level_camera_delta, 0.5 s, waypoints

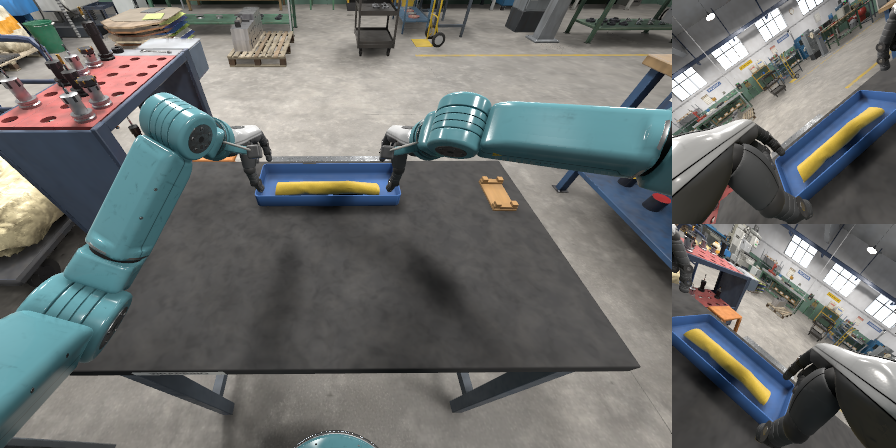R 108 353 463, -16 98 15, -9 -17 98, 47, tips 15 4 124, 15 89 125, 6 44 74. L -153 352 461, 16 98 15, -7 16 -98, 47, tips 15 -4 125, 15 -89 125, 7 -43 74. Base. Head 1 49. Camera 1306, 0 75 66, 100 0 0

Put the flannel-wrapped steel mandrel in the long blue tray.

R506494492498500500499t500500500i500500500m500500500 L494495491499500500500t500499500i500499500m500500500 B500500500 E501500
